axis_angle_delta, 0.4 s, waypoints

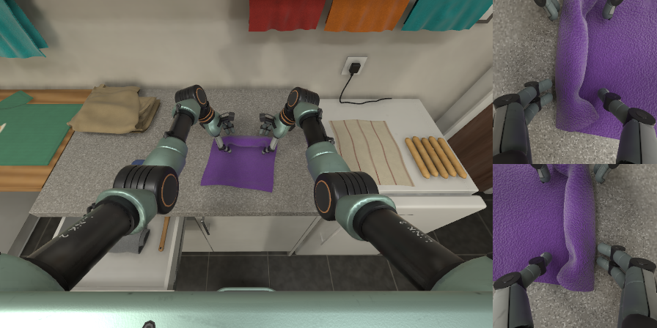R 660 -69 183, 11 41 -91, 99 -2 11, 68, tips 0 -43 145, 12 42 147, -12 42 147. L 665 65 185, 10 -41 -91, -99 2 -12, 68, tips 0 43 146, 12 -42 146, -12 -42 147. Base. Head 0 56. Camera 127 0 829, 55 0 -83, 0 -100 0

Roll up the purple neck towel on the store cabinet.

right position: -1.4 0.1 0.1; rotation: -0.06 0.94 -0.33 2.8; gripper: 6.9; thumb: 0.0 0.0 0.0; index: 0.0 0.0 0.0; middle: 0.0 0.0 0.0
left position: -1.3 0.1 0.1; rotation: 0.00 0.96 -0.29 3.1; gripper: 6.8; thumb: 0.0 0.0 0.0; index: 0.0 0.0 0.0; middle: 0.0 0.0 0.0
base: 0.0 0.0 0.0
